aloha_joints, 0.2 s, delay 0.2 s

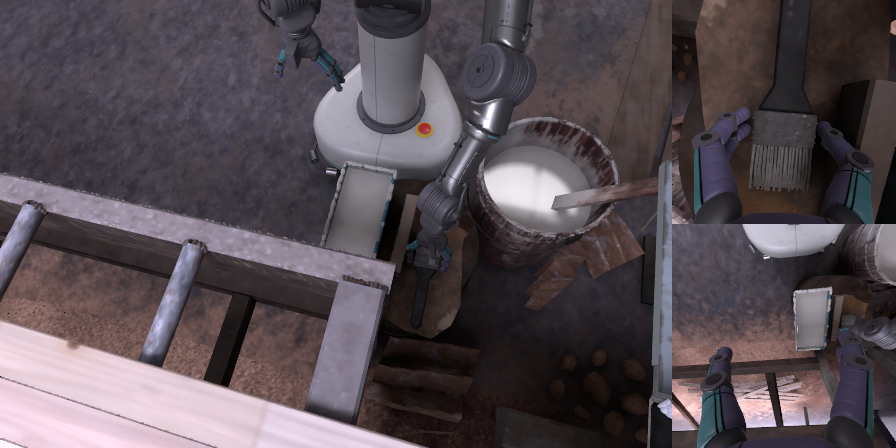R joints 150 6 36 98 -24 -62 -48, 319 -63 753, 0 0 -100, 0 100 0, 83, tips 0 -50 96, 8 49 97, -8 49 97. L joints 74 12 41 41 -73 -28 129, 464 177 419, 34 2 -94, 4 -100 0, 55, tips 0 33 96, 8 -33 97, -8 -33 97. Torso joints 29. Camera 740 151 1320, -32 -18 -93, -26 96 -10
[1.290, 0.204, 0.708, 0.711, -1.271, -0.488, 2.243, 0.66, 0.000, 0.033, 0.096, 0.008, -0.033, 0.097, -0.008, -0.033, 0.097, 2.619, 0.097, 0.620, 1.706, -0.417, -1.080, -0.845, 1.00, 0.000, -0.050, 0.096, 0.008, 0.049, 0.097, -0.008, 0.049, 0.097, 0.029]

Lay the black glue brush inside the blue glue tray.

[1.287, 0.204, 0.712, 0.707, -1.269, -0.488, 2.236, 0.60, 0.000, 0.033, 0.096, 0.008, -0.031, 0.097, -0.008, -0.025, 0.097, 2.619, 0.097, 0.620, 1.706, -0.417, -1.081, -0.845, 1.00, 0.000, -0.050, 0.096, 0.008, 0.049, 0.097, -0.008, 0.049, 0.097, 0.029]
